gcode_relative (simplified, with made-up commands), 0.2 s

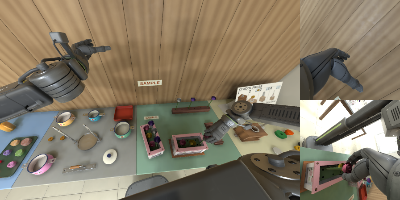R 258 -362 209, 28 20 -94, -58 81 0, 30, tips 13 17 105, 20 59 105, 5 60 106, -8 34 54, -18 33 49. L 539 62 591, 67 -74 -4, -74 -67 1, 81, tips 13 10 103, 18 -89 104, 3 -90 105, -11 -90 102, -24 -88 86. Base. Camera 129 -21 724, 65 -16 -74, -25 -97 0

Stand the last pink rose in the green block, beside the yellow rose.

T1 G91 G1 X0.8 Y0.6 Z-13.6 A0.3 B-1.0 C0.0 S26.7
